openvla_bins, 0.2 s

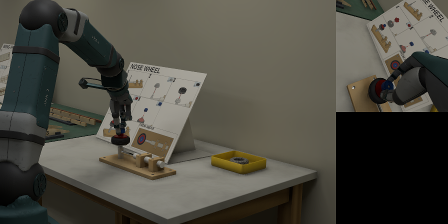R -141 50 1679, -1 98 18, 32 -17 93, 10, tips 15 28 125, 16 63 126, 7 44 72. Base. Camera 1314, 2 -98 -18

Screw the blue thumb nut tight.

128 128 128 128 128 128 43 126 111 132 125 143 132 128 128 128 128 128 128
